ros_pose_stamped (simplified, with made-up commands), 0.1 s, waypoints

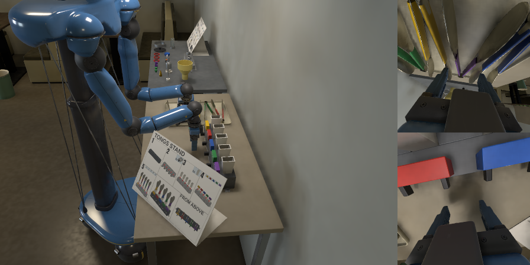R 465 -5 56, 0 0 -100, 24 -97 0, 71. L 353 365 71, -14 58 -80, -97 -24 0, 71. Base. Camera 623 -1194 992, -9 81 -58, 99 14 4
right_pose: {position: {x: 0.4647, y: -0.0049, z: 0.0562}, orientation: {x: -0.992, y: -0.123, z: 0.000, w: 0.002}}
right_gripper: {position: 0.0711}
left_pose: {position: {x: 0.3526, y: 0.3652, z: 0.0713}, orientation: {x: -0.749, y: 0.584, z: 0.245, w: 0.194}}
left_gripper: {position: 0.0711}
base: {forward: 0.0000, left: 0.0000, turn_left: 0.000}

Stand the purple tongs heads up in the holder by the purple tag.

right_pose: {position: {x: 0.4656, y: -0.0052, z: 0.0572}, orientation: {x: -0.992, y: -0.123, z: 0.000, w: 0.002}}
left_pose: {position: {x: 0.3526, y: 0.3649, z: 0.0498}, orientation: {x: -0.749, y: 0.586, z: 0.245, w: 0.190}}
base: {forward: -0.0001, left: 0.0003, turn_left: 0.001}
